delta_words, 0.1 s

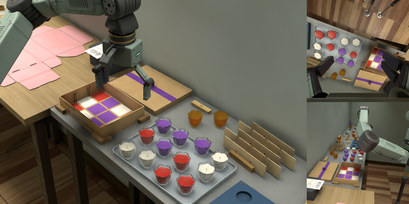R -72 664 991, 0 100 0, -87 0 48, 120. Base. Camera 877, 0 58 82, 100 0 0

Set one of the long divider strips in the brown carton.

R left 1 tipaway 0 open 1 B511467500
